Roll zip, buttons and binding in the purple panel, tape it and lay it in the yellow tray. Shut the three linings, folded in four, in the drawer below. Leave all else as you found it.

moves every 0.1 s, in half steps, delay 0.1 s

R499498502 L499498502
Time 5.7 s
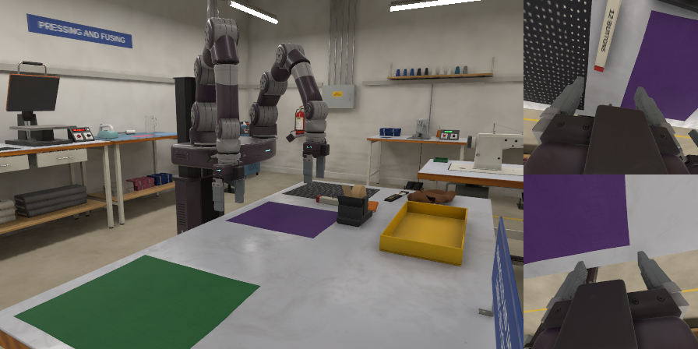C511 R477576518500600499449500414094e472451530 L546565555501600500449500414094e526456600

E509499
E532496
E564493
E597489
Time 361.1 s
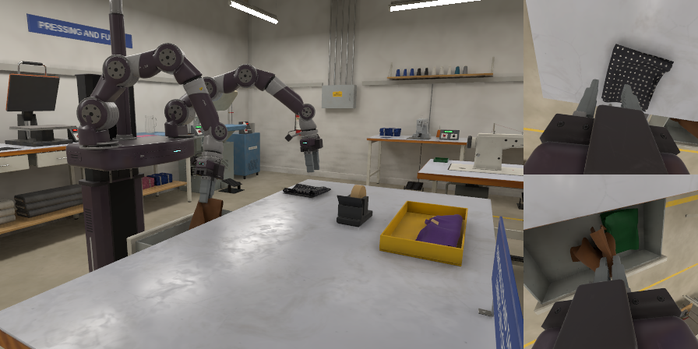C511 R456578535488594467452466419010e427464553 L553566609514599497449504414044e485473621

hold
R499476503500498493500
R504452507501498486500
R502440508501498483500e464448503 Le502504499
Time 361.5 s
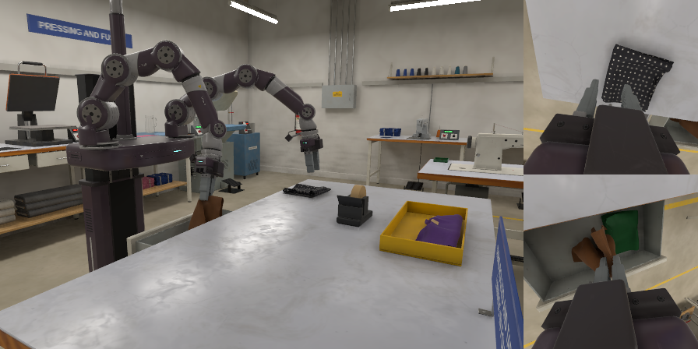C511 R456575536492594467451468419010e426463553 L553566609514599497449504414044e485473621

R504440507501498483500
R507436508500498481500
R507432508502498480500
R506430506502496480500
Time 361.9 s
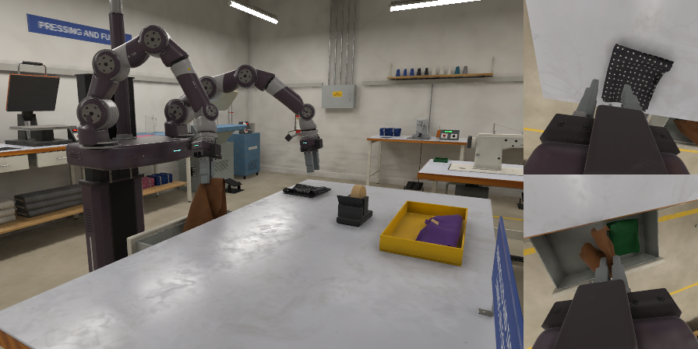C511 R458561537507595468448476418010e416451554 L553566609514599497449504414044e485473621

R505428504501496478500
R507426503501498478500
R507426500501498478500
R507428500502498480500
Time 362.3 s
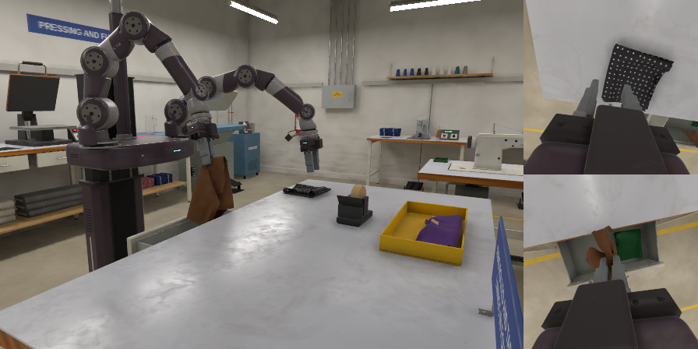C511 R460545539523593470447486416010e402441553 L553566609514599497449504414044e486473621

R505430501502498480500
R504434500500498481500
R504436500500498481500
R505440501501498483500
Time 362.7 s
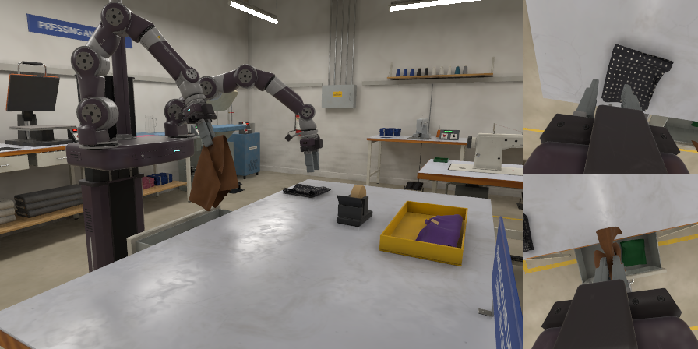C511 R461530539537588471447495415010e388435552 L553566609514599497449504414044e486473621

R505444501502498485500
R502466499501498490500
hold
R497498499
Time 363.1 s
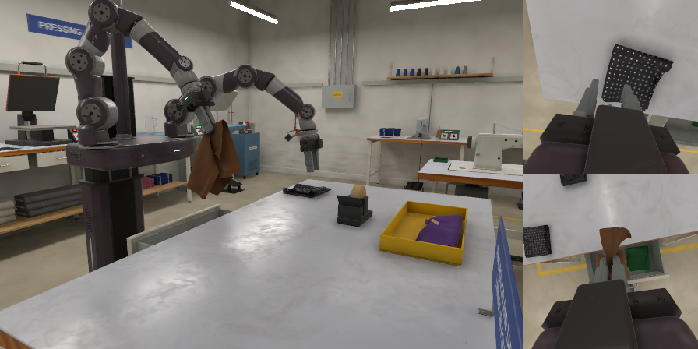C511 R462521539546585473449500414010e379432552 L553566609514599497449504414044e486473621

hold
hold
hold
hold
